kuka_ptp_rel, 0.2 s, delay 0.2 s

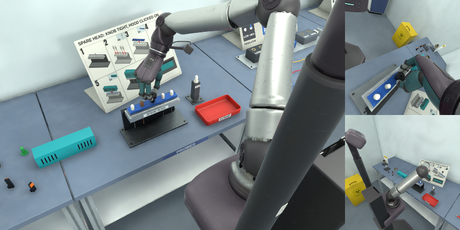R joints 37 49 56 87 -3 71 -104, 500 81 1031, 1 0 -100, -44 90 0, 20, tips 15 28 124, 24 63 125, 7 62 125, -10 43 56, -22 42 51. Torso joints 728. Base. Camera -160 380 1657, 61 -35 -71, -49 -87 1

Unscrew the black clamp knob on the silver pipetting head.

PTP_REL {A1 -5.79, A2 2.31, A3 1.08, A4 -3.57, A5 -9.54, A6 10.69, A7 -16.05}
GRIP(5.5)
SET_thumb({thumb_x 0.9, thumb_y 5.0, thumb_z -3.0})
SET_index({index_x -1.1, index_y -0.9, index_z -1.0})
SET_middle({middle_x 0.3, middle_y -2.9, middle_z -0.9})
